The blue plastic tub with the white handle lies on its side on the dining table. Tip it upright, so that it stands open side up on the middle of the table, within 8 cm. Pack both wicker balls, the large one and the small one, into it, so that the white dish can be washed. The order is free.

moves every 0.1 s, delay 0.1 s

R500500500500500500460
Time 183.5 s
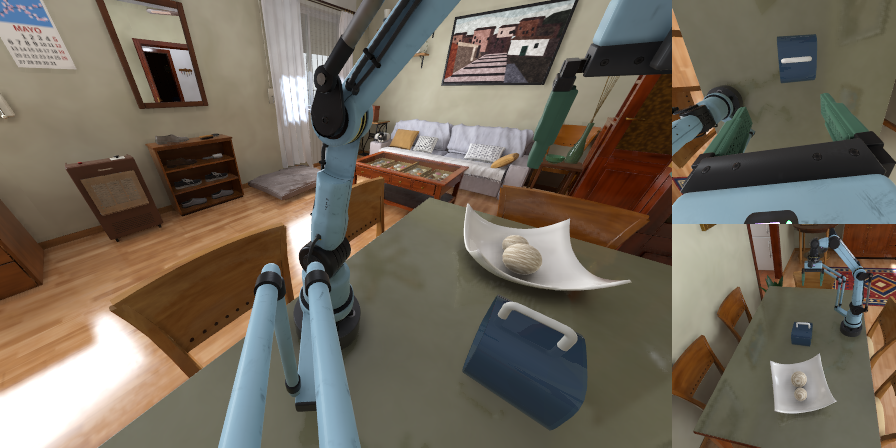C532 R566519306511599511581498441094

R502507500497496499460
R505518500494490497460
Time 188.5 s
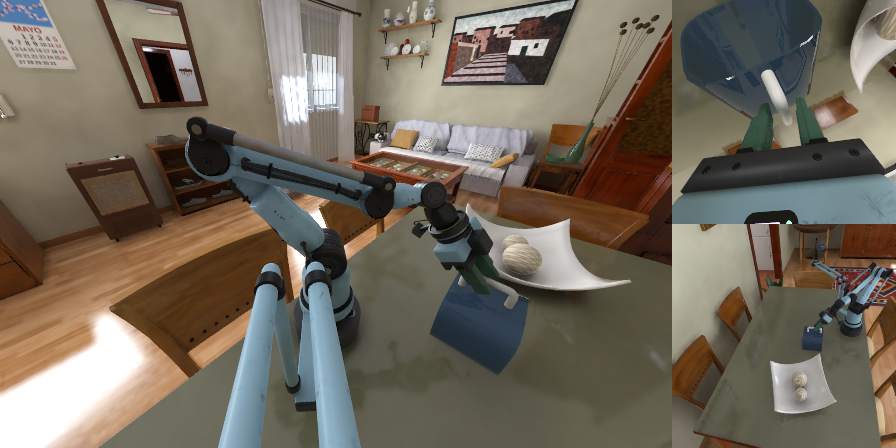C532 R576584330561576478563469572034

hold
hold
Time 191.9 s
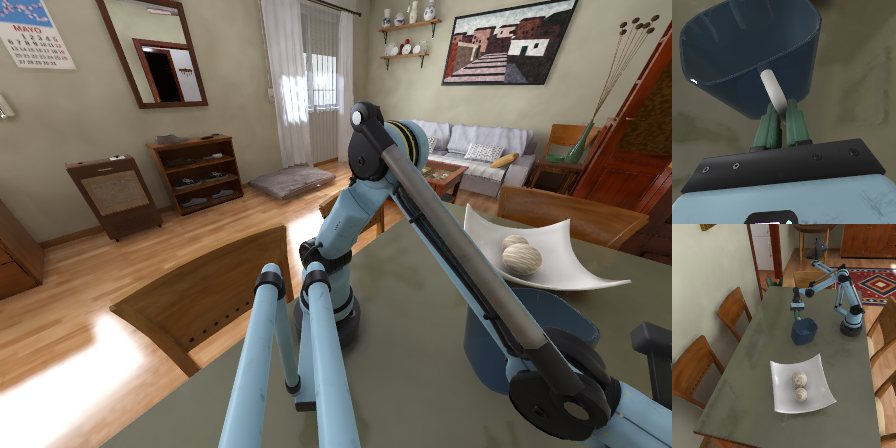C532 R583595289536570561591487461013

R498521494511505504500
R499518496507504502500
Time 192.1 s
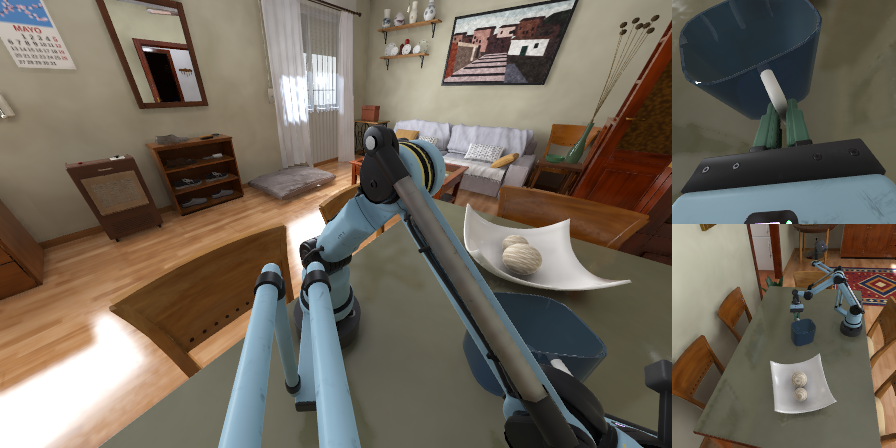C532 R582600288537565566589495455013

R500511499
hold
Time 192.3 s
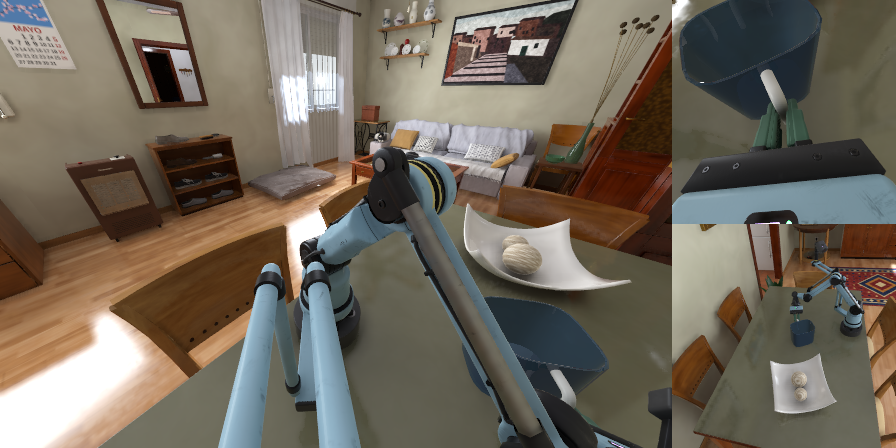C532 R582604287538562568588499453013

R500500500501500500500
hold
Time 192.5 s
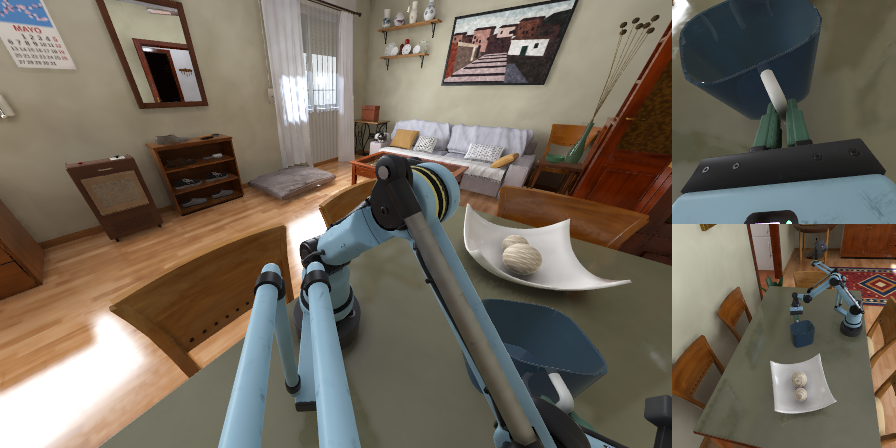C532 R582605287538562569588499452013

hold
R500500500501500500527
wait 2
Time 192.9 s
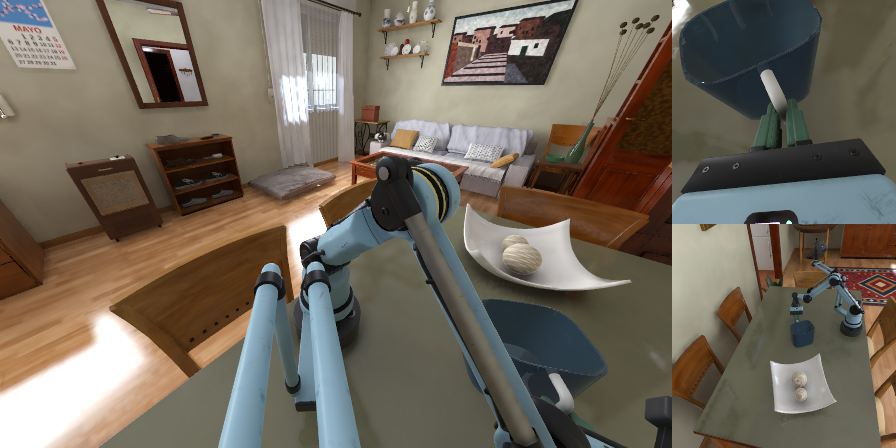C532 R582605287538562569588500452013

hold
hold
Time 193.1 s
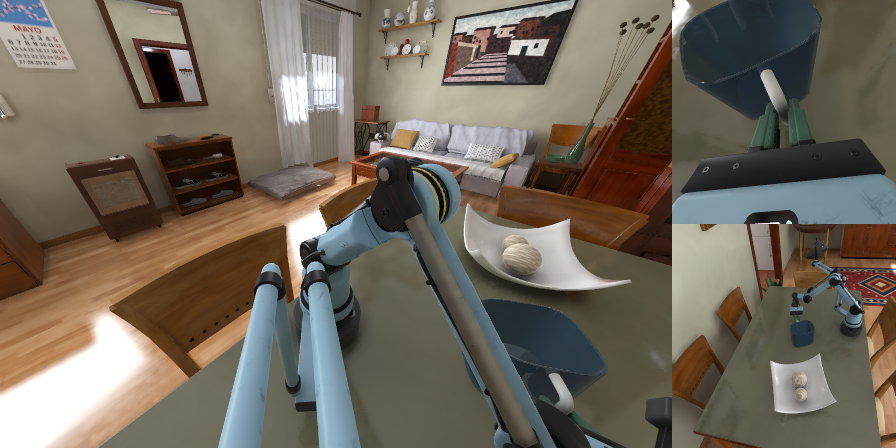C532 R582605287538561569588500452024

hold
hold
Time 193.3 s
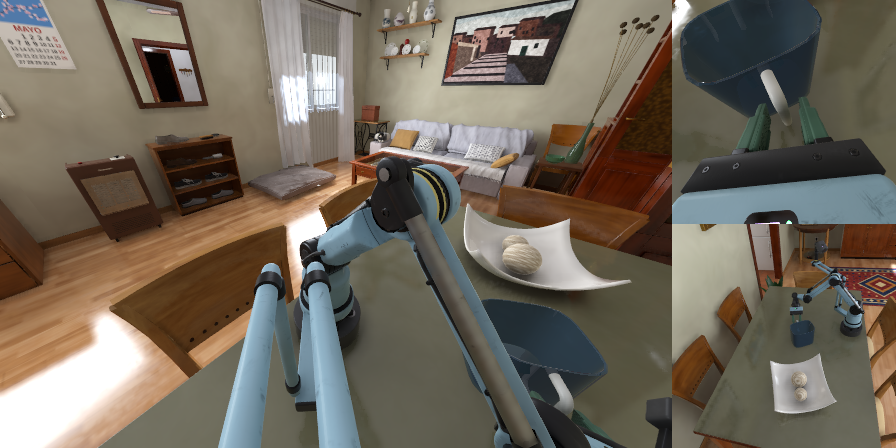C532 R582605287538561569588500452040

hold
R500494499
R500484498
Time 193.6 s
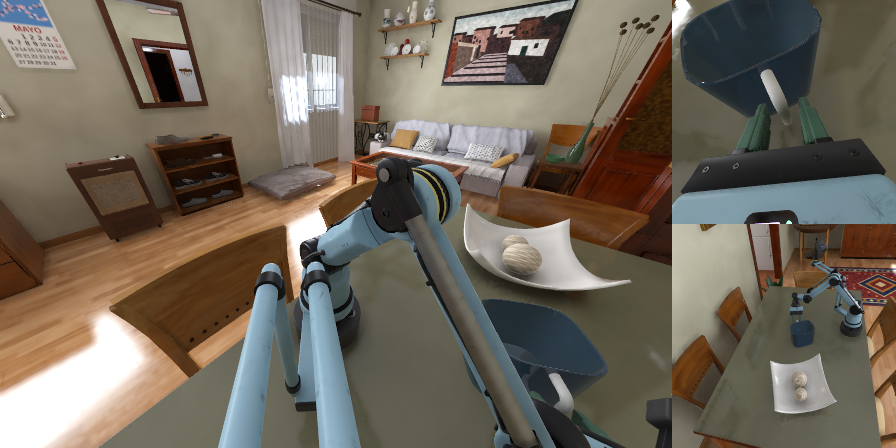C532 R582605287538561569588500452040

R504471501500501500500
R510461508500503500500
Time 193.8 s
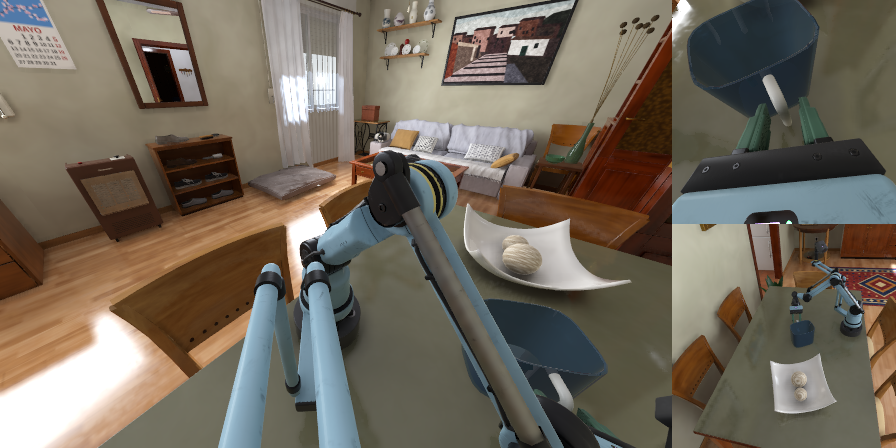C532 R582601286538561569588500452040

R518458519500503500500
R525460529500504500500
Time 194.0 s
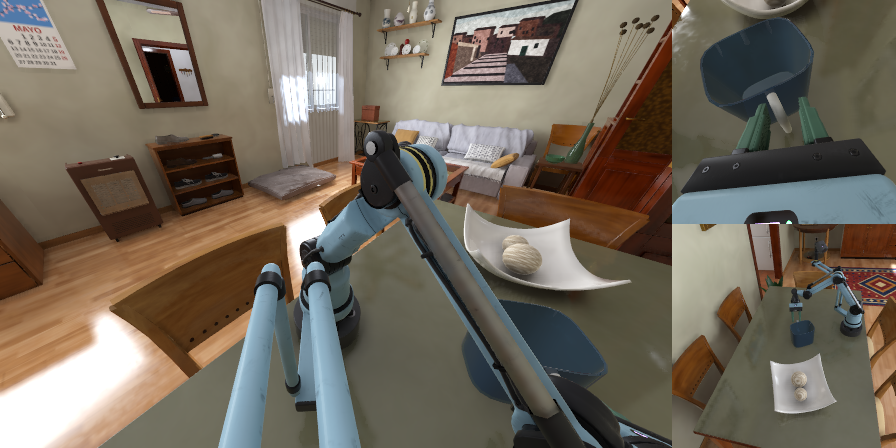C532 R584593288539561568587500450040

R530466538500504500540
R532472543501504499540
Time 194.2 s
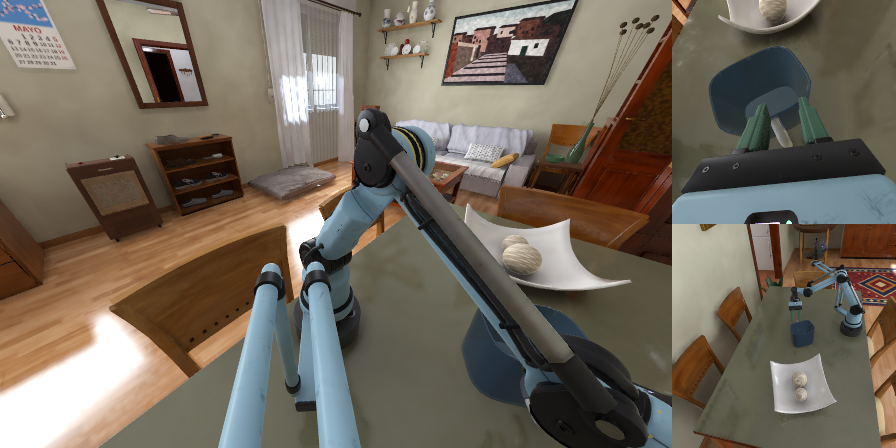C532 R589586294541562567586500448040

R533479546501504499540
R532484549501505499540
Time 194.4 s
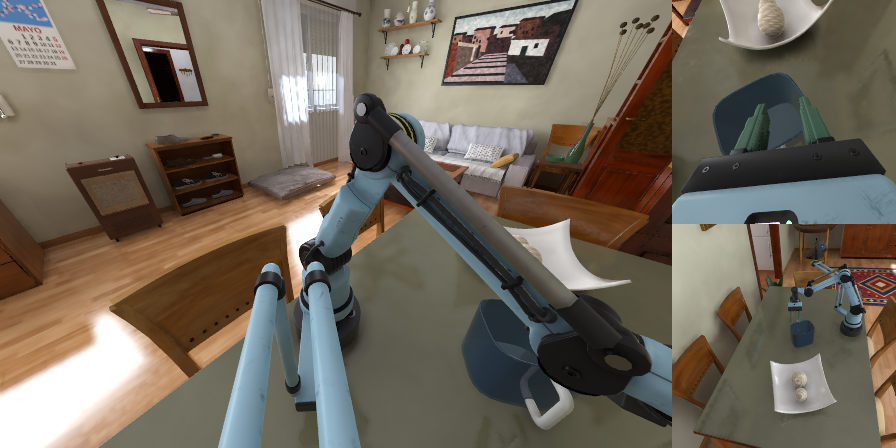C532 R597580305543561566584500446057

R532489551500505500537
R531494553501505500500
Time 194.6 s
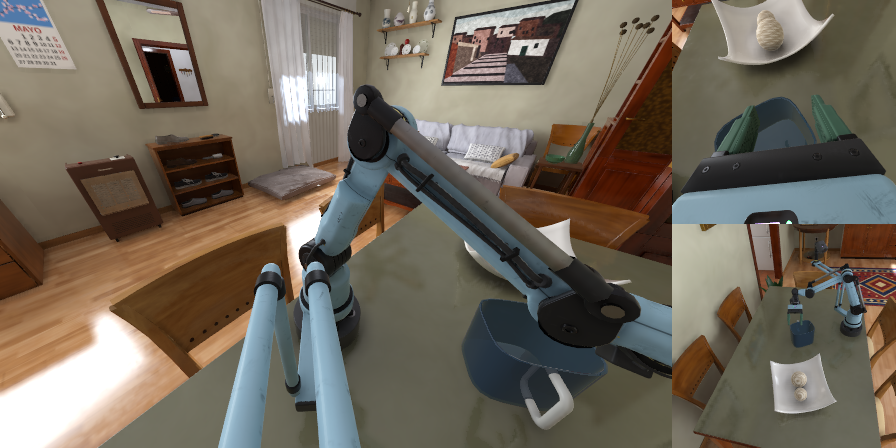C532 R603578314545561565582500443080

R529498553501505499500
R528502554501505499500
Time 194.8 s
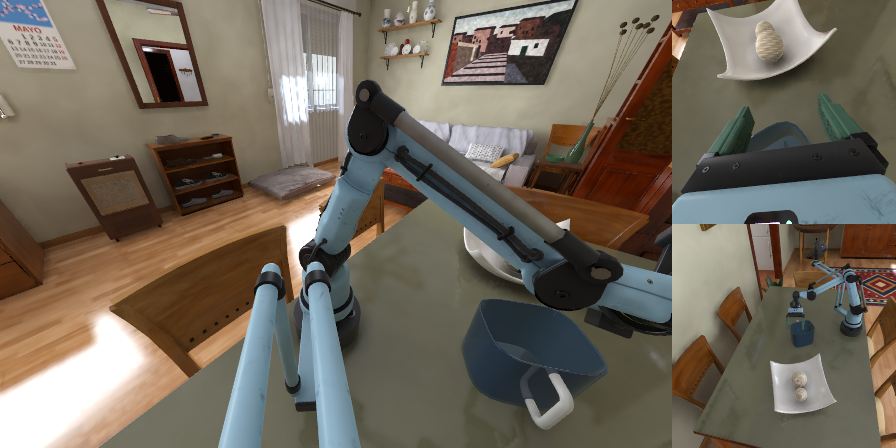C532 R608577322547561564581500441093

R527506553500505499500
R526510554500504500500
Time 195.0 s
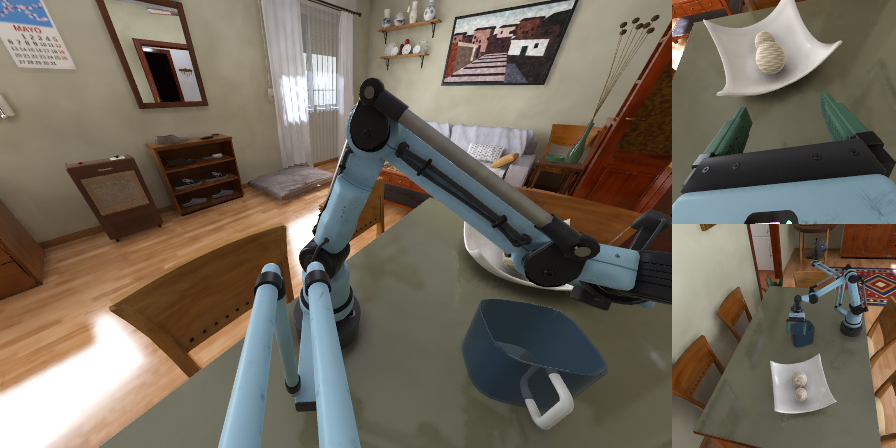C532 R614578335549561562578500438094

R524514553500504500500
R523518553501504500500
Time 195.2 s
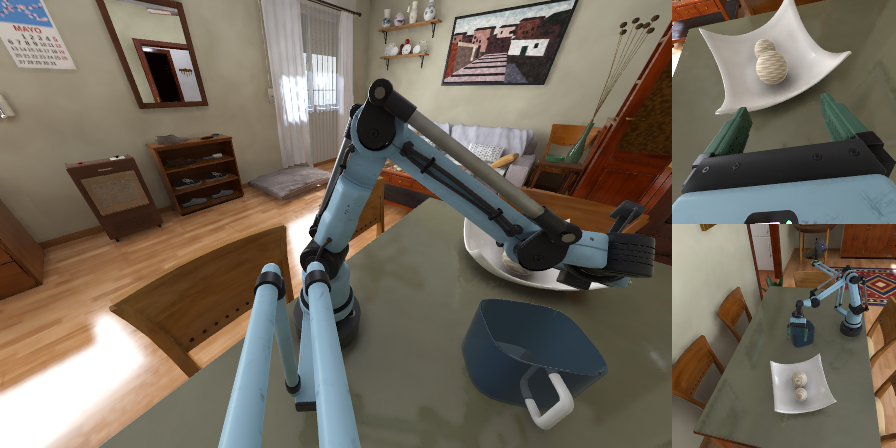C532 R619580345551561561577500436094

R521523552501505499500
R521527550501505499500
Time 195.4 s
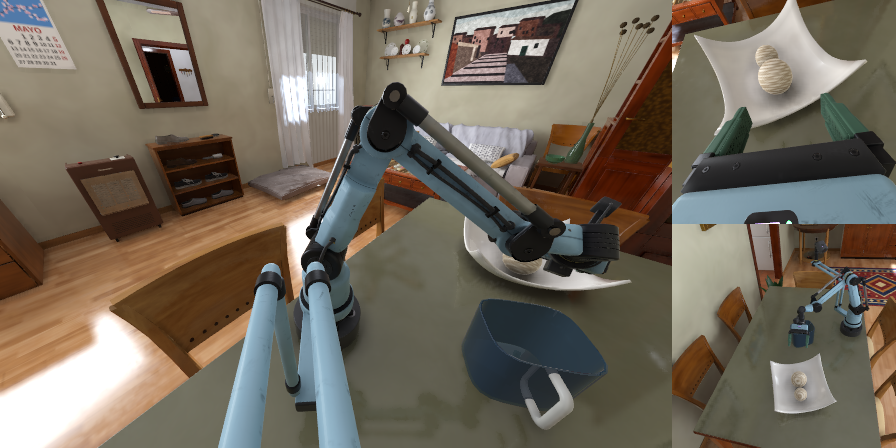C532 R623584355553560560575501434094

R520531547500504500500
R518533540500503500500
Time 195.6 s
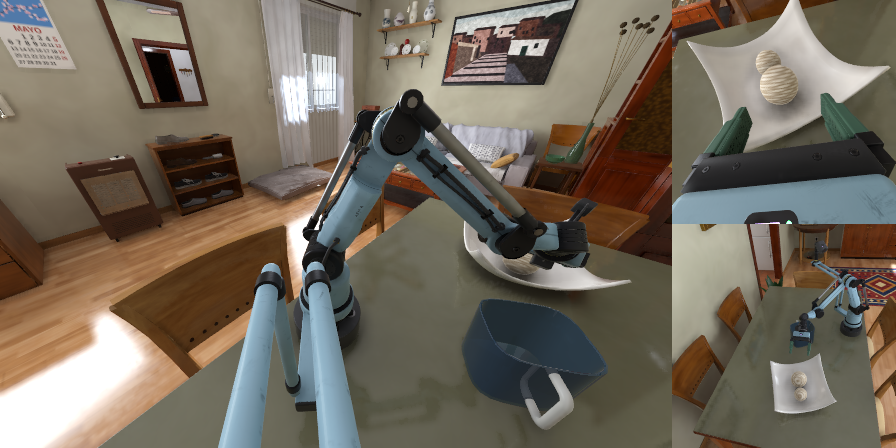C532 R626588362555560559573500432094

R516532533500503500500
R513528523
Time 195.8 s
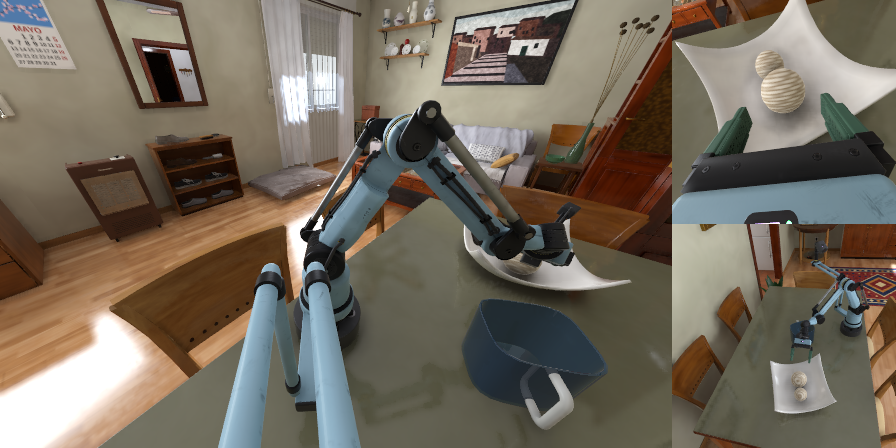C532 R630595370556560558572500430094

R509520514
R504510506500501500500
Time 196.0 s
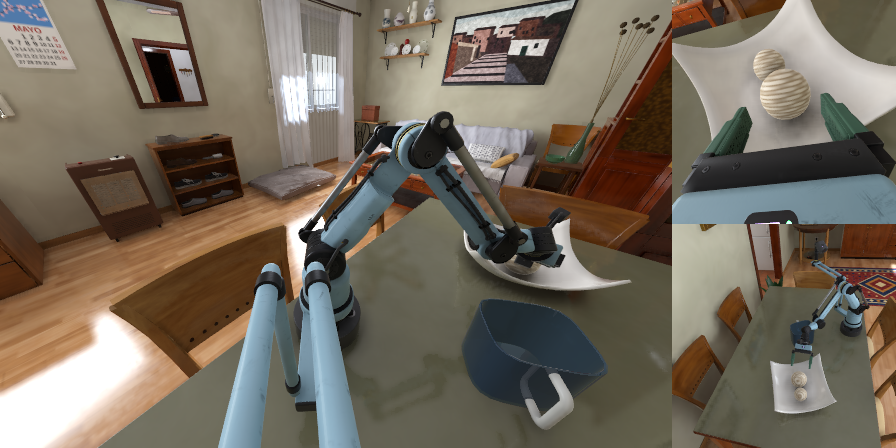C532 R632600374556560557571501430094

R501503501
hold
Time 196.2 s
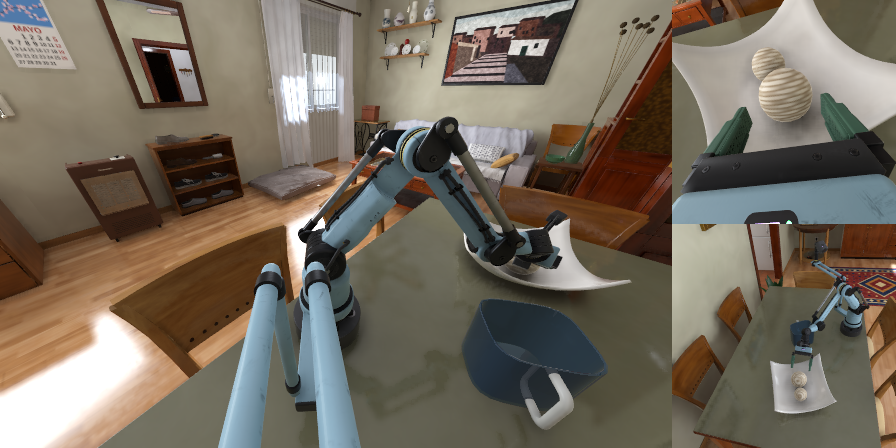C532 R633601375557560557570501429094

hold
R505506504
R509513508499500500500
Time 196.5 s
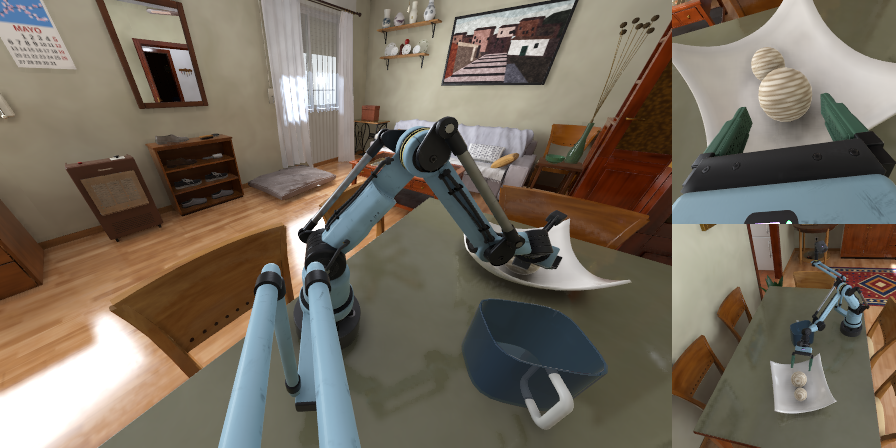C532 R633601374557560557570501429094

R513518512
R513517513
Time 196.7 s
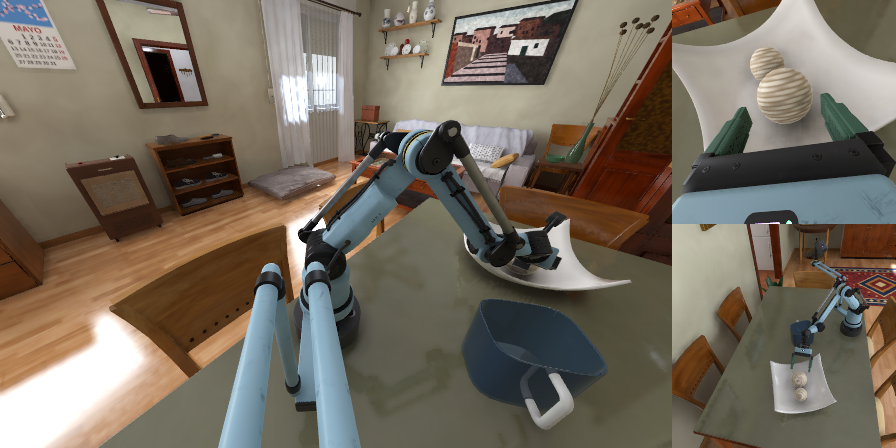C532 R634604376557560557570500429094

R514516513
R513514513
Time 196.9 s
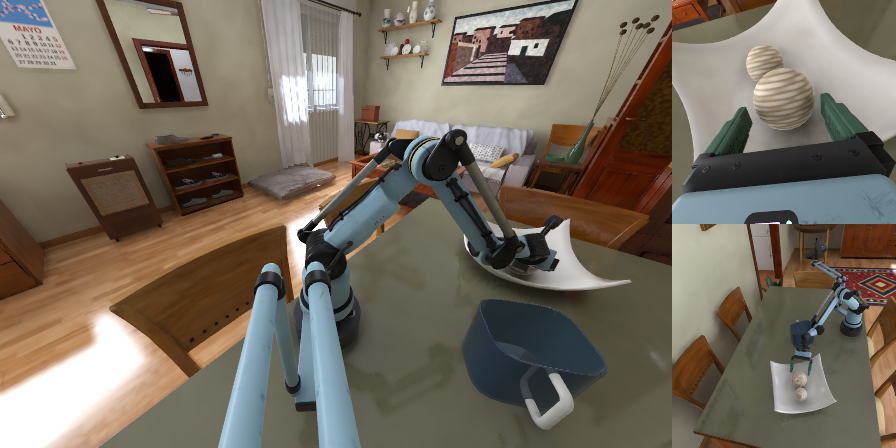C532 R637607378557560556570500429094

R511512510
R508509509
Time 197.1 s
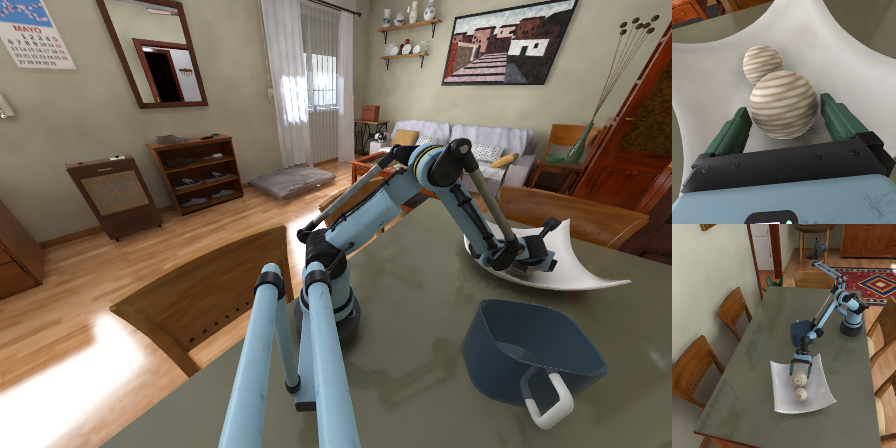C532 R640610381557560556570500429094

R505506506
R504503504
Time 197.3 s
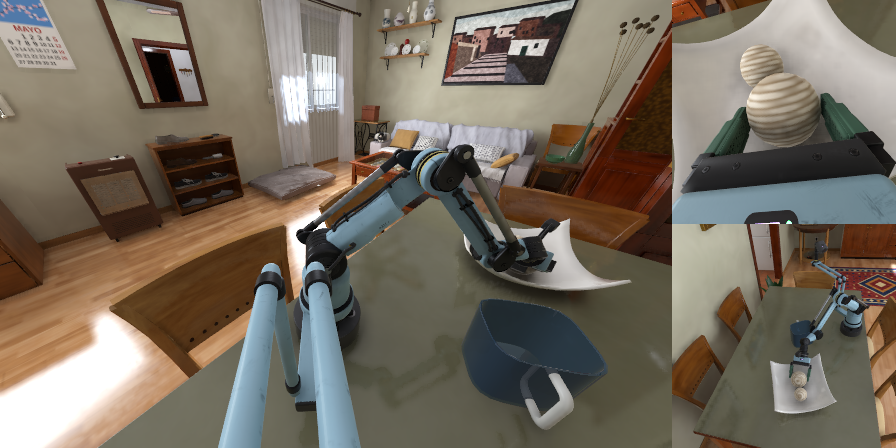C532 R641612382557560556570500429094

hold
hold
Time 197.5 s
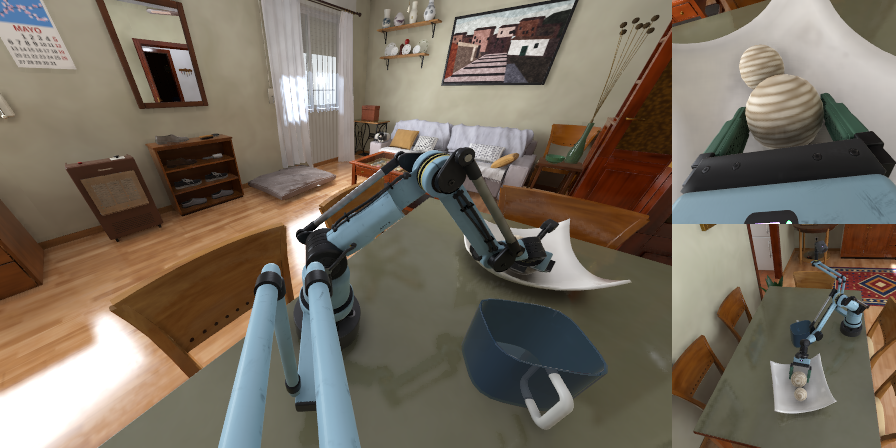C532 R642613383557560556570500429094

hold
R500500500500500500460
R500501500500500500460
R500501500500500500460
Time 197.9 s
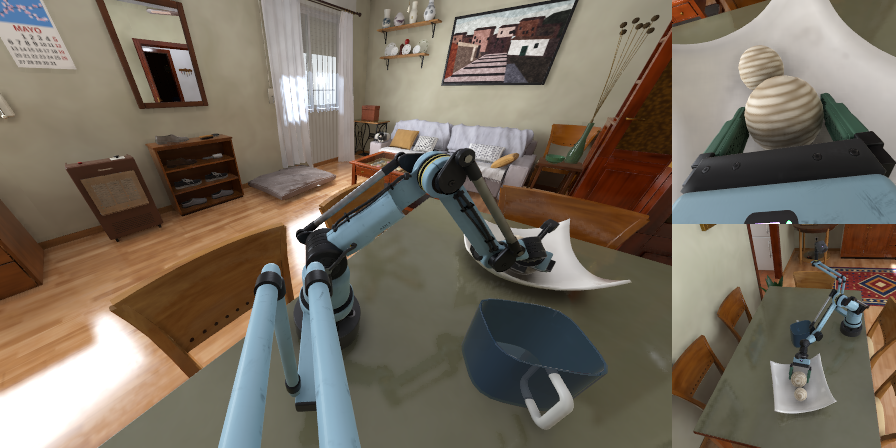C532 R642613384557560556570500429094

hold
R500500500500500500460
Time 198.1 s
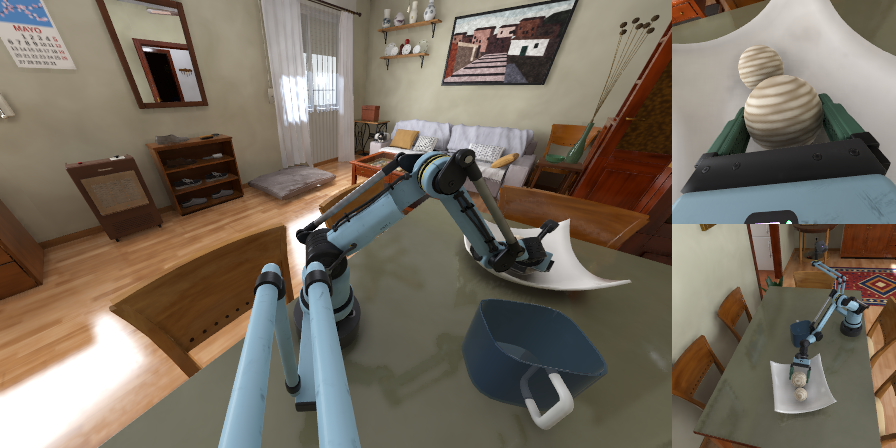C532 R642613384557560556570500429088

R500500500500500500490
R500500500500500500490
R500500500500500500490
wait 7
R498490497
R495479493
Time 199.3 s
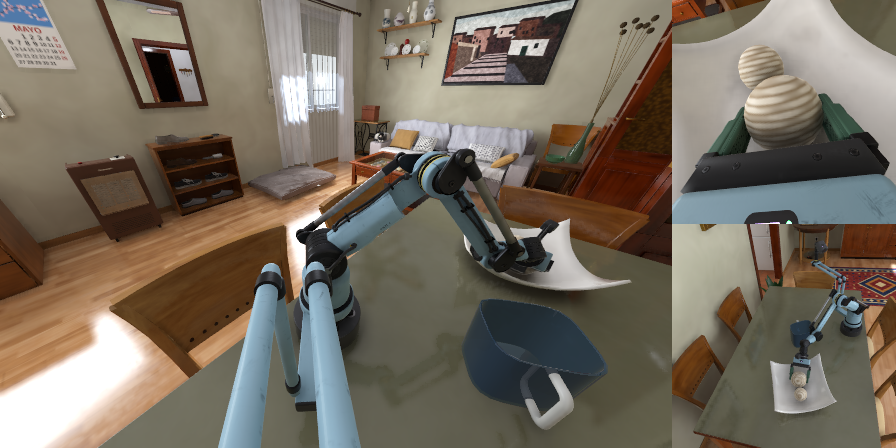C532 R642613384557560556570500429088

R489466485
R484460479
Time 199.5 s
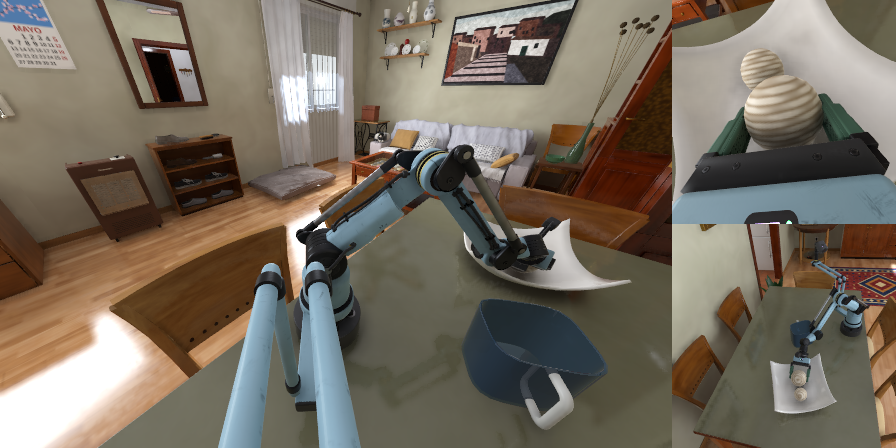C532 R641608382557560556570500429088

R478458471
R474461465
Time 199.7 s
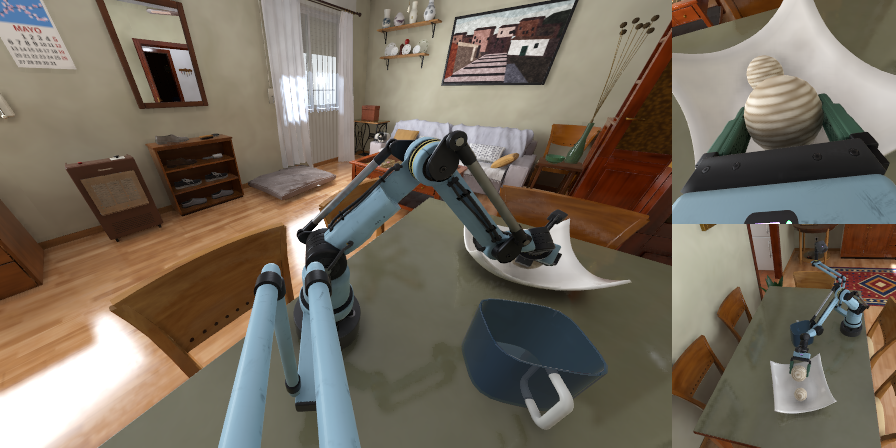C532 R639602379557560556570500429088

R471465460498498501500
R468469458495496503500
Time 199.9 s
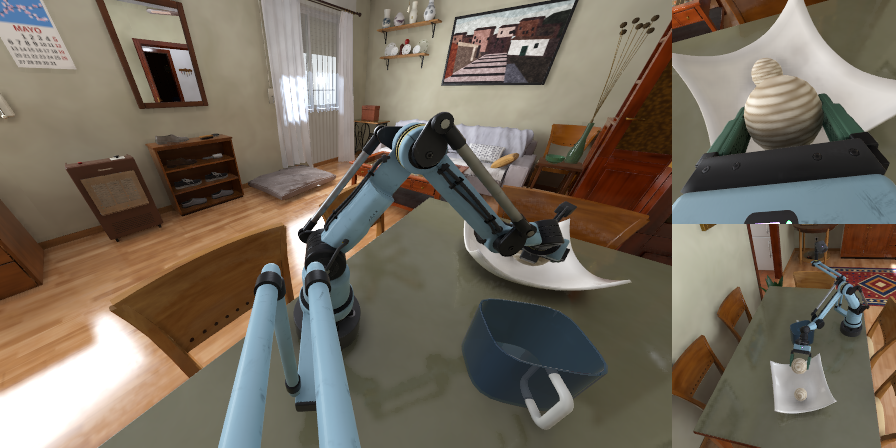C532 R634594372557560556570500429088

R466474456489493506500
R464479454483489509500
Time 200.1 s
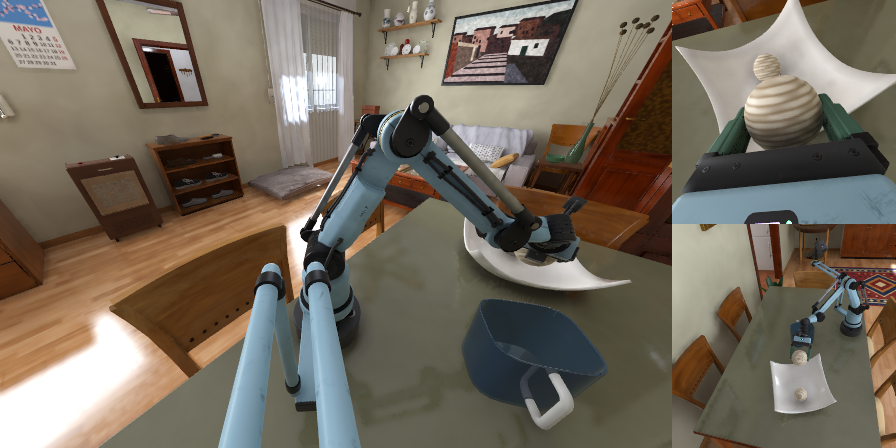C532 R628588365555562556572499430088

R463483452479486511500
R461484450477485513500
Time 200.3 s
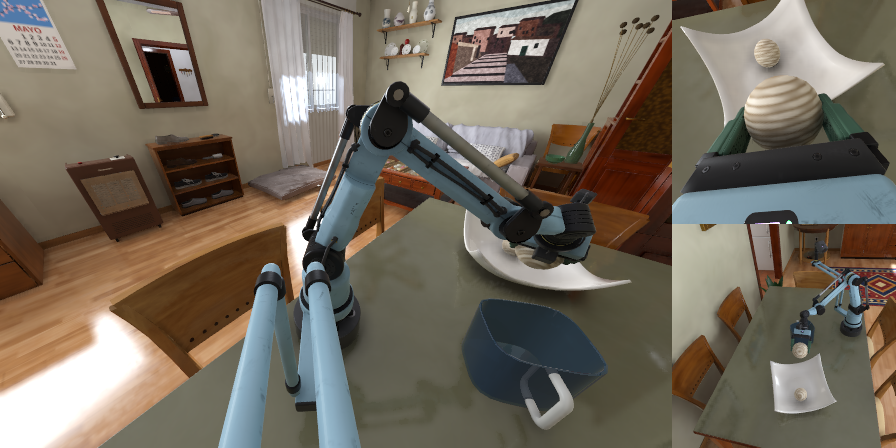C532 R621584356548570552576496435088

R460486449476484513500
R460488447475484514500
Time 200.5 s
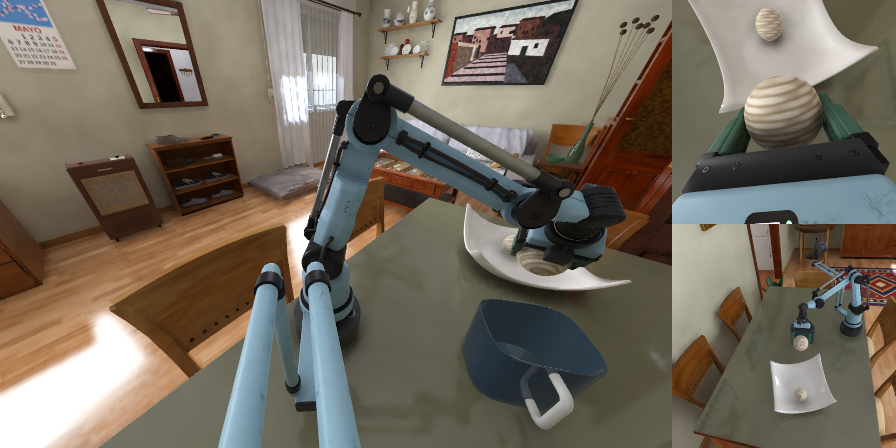C532 R614581347538581546582494444088

R461491446475484514500
R461493446475484514500
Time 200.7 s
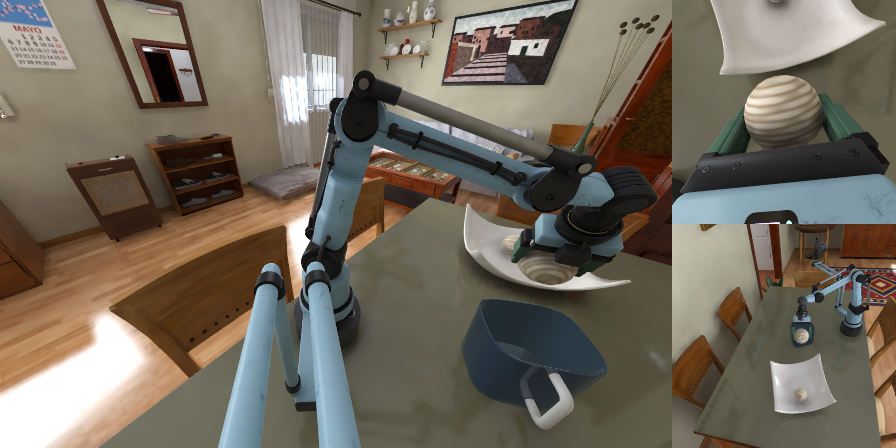C532 R604578334523592532590493456088

R462497448477485512500
R465500452480487511500
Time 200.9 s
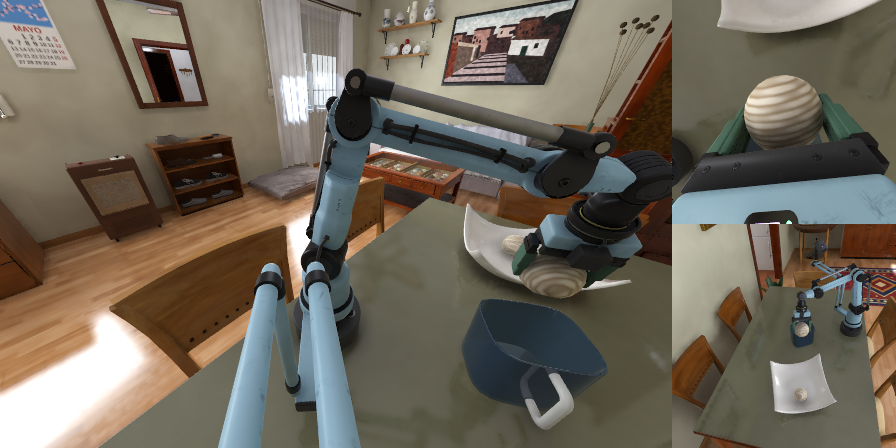C532 R597577324512597519594495467088

R472505461484490509500
R480508471488493507500
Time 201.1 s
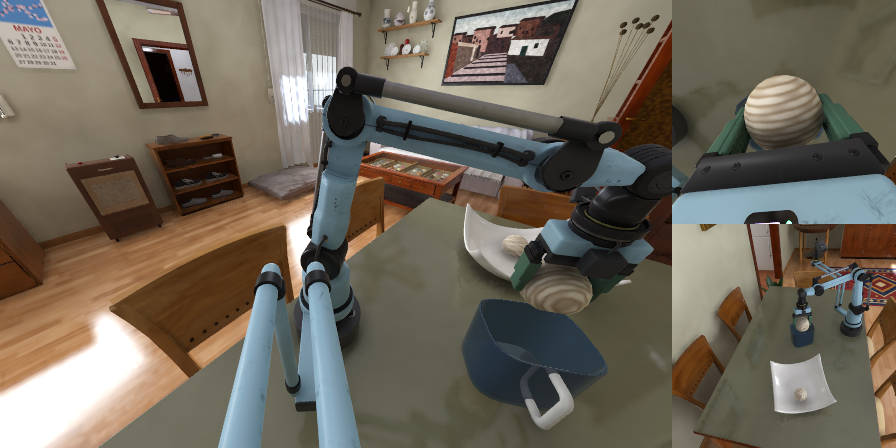C532 R592577318506599511596497473088

R489507483
hold
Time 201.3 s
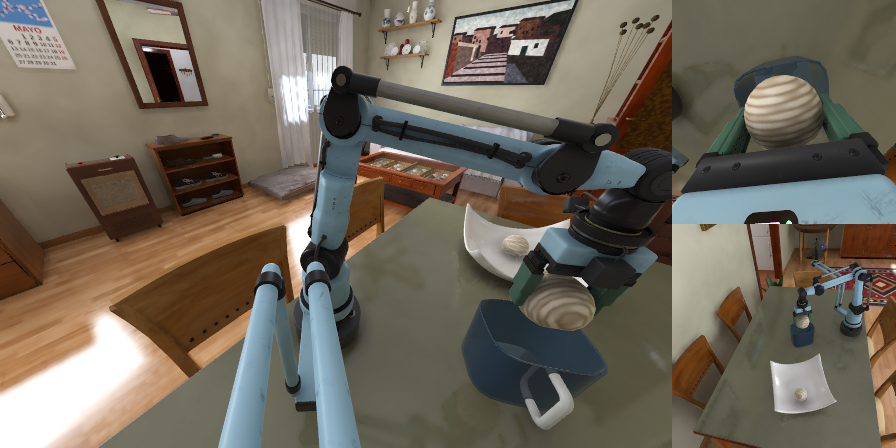C532 R587578312501600502598499478088

hold
hold
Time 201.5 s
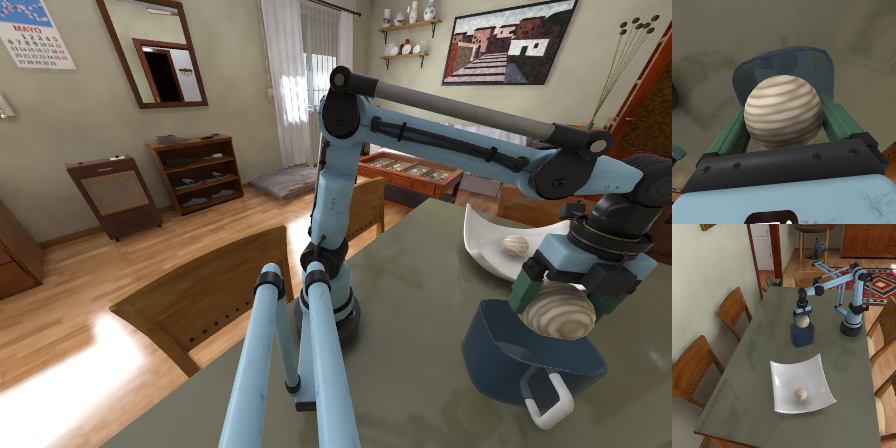C532 R586579310500600500598500479088

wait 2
R500511500
R500522500499499500500
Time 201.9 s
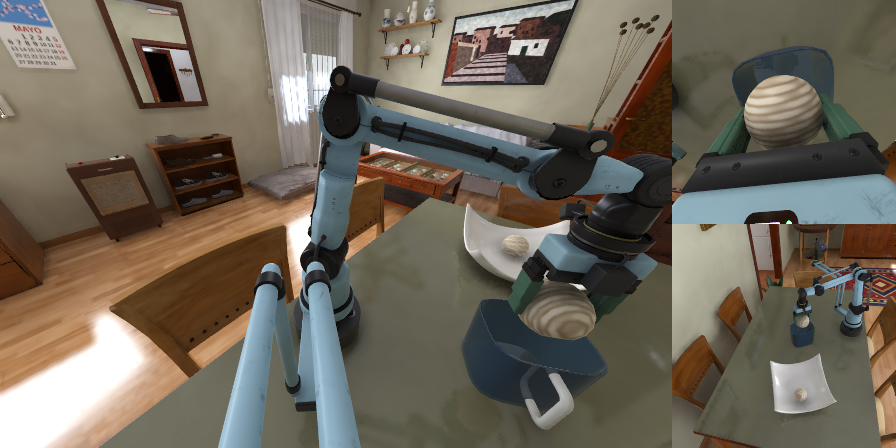C532 R586579310500600500598500479088

R499535500
R499541500
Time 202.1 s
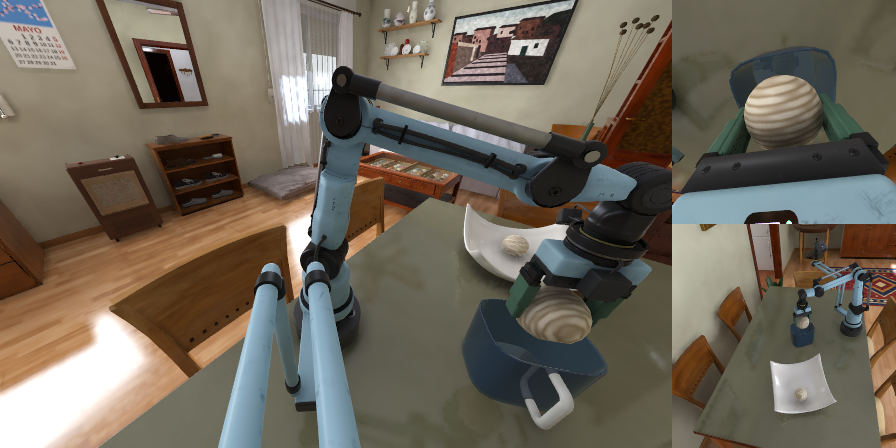C532 R586584310500600500598500480088

R499546500
R499547500
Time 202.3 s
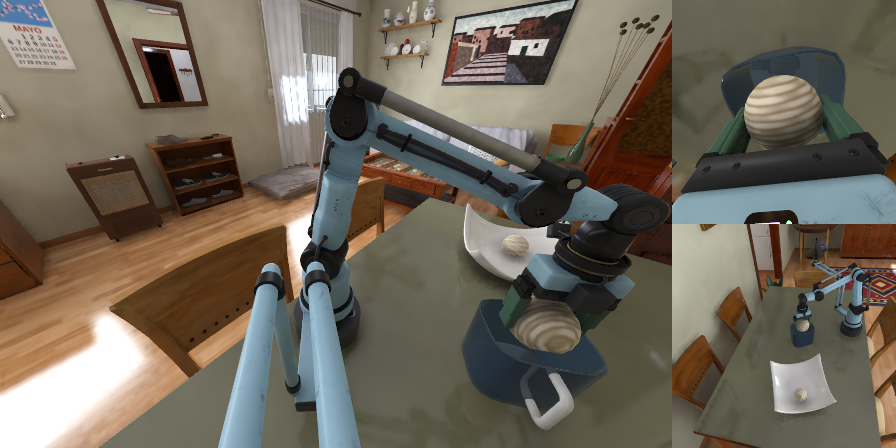C532 R586592310500600499598500480088

R498545501
R498542501
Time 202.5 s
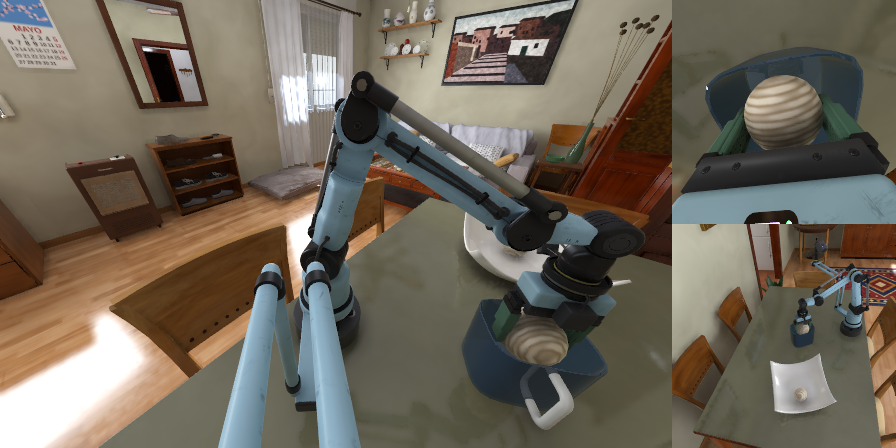C532 R586599310500600499598500480088

R499534500
R500525500500500500510
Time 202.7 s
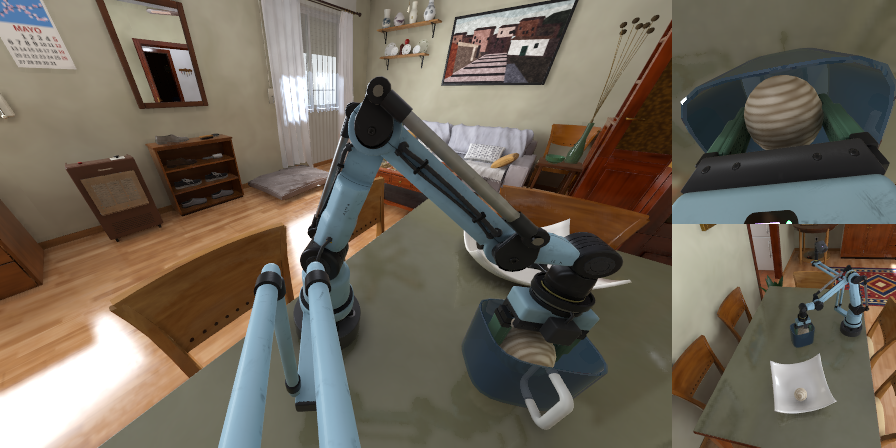C532 R585608310500600499598500480088

R500513500
hold
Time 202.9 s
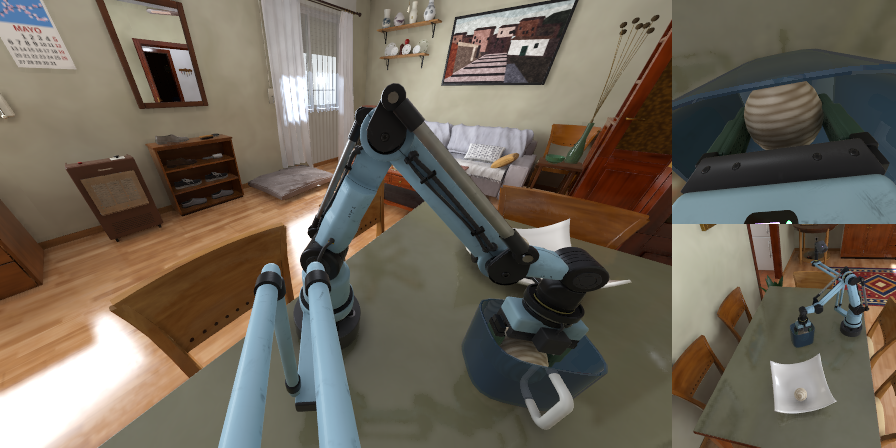C532 R585613310500600499598500480088

hold
hold
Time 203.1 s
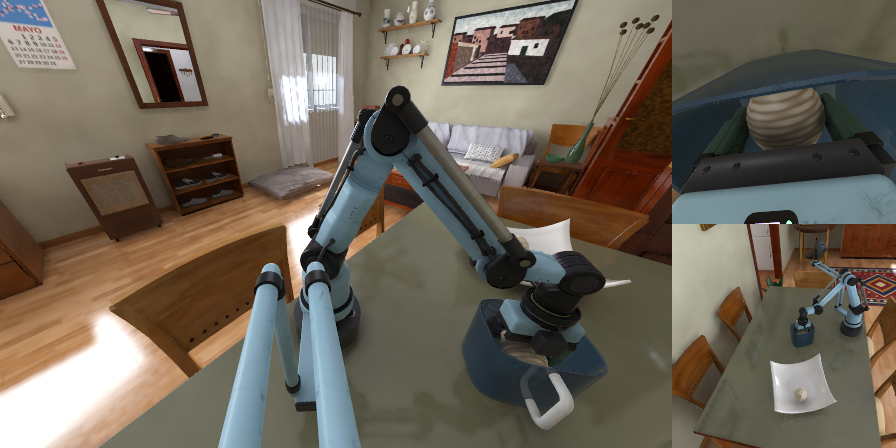C532 R585614310500600499598500480094

hold
R500488500
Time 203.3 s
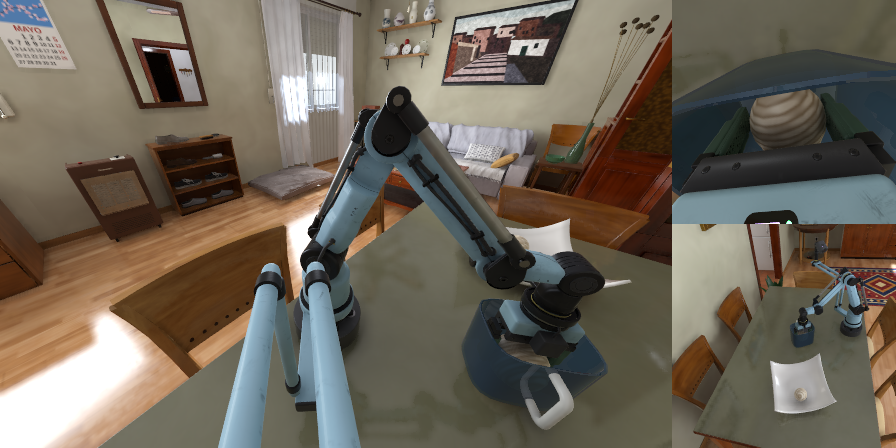C532 R585614310500600499598500480094

R500474500
R500458500
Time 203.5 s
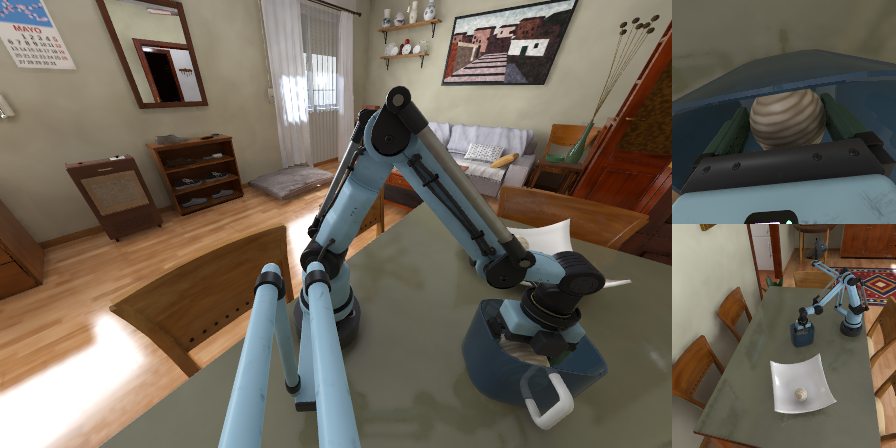C532 R585613310500600499598500480094

R500449500
R502443503
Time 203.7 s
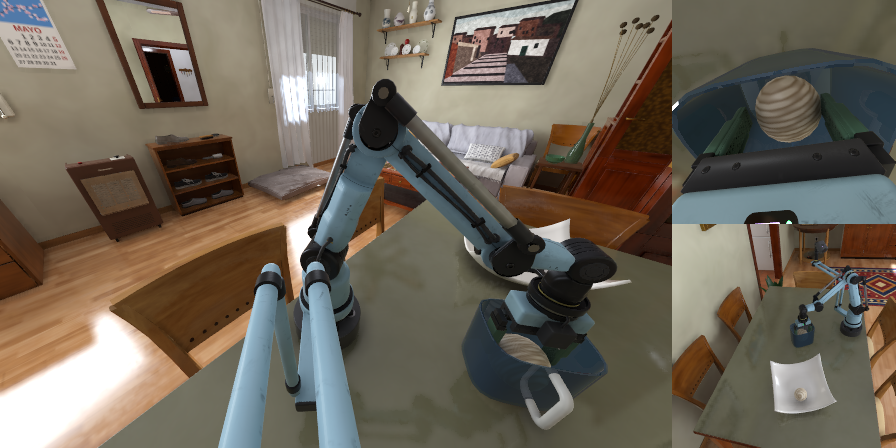C532 R585603310500600499598500480094

R506444509502500499500
R518458525509502497500
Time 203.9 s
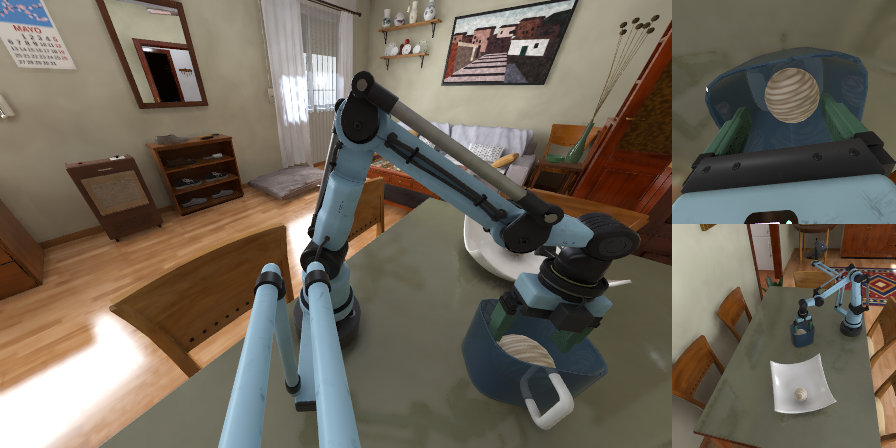C532 R585595310500600499598500480094

R531475541517504494500
R539491553526506491500
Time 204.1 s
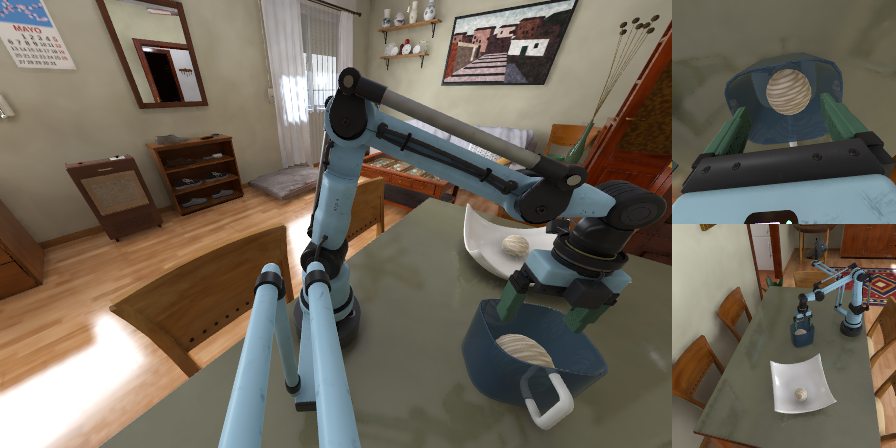C532 R588586314501600503598499480094

R541499557533508489500
R541503557537509488500
